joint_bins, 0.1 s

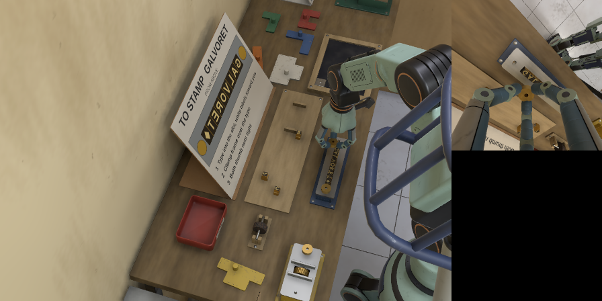R joints 34 10 123 10 40 -155, 300 -212 88, 0 2 -100, -40 91 2, 19, tips 0 -18 146, 15 8 146, -16 9 146. Torso joints 220. Base. Camera 62 769 1422, 29 -50 -81, -88 -48 -2

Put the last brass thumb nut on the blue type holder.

132 133 127 130 126 117 8 128 128 128 128 128 128 128 128 128 128 128 128 128
